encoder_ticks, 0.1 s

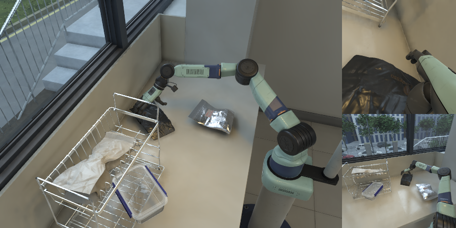R joints 41 69 70 56 -34 60 -49, 719 -67 889, 0 0 -100, 63 78 0, 96, tips 15 -36 106, 21 130 107, 4 131 108, -13 131 104, -31 125 83. Camera 258 963 1892, 24 -70 -67, -95 -32 -1
2517,2830,2847,2686,1660,2729,1490,96,15,-36,106,21,130,107,4,131,108,-13,131,104,-31,125,83

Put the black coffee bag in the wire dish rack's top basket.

2518,2838,2842,2695,1657,2715,1488,96,15,-37,106,21,130,107,4,131,108,-13,131,104,-30,126,83
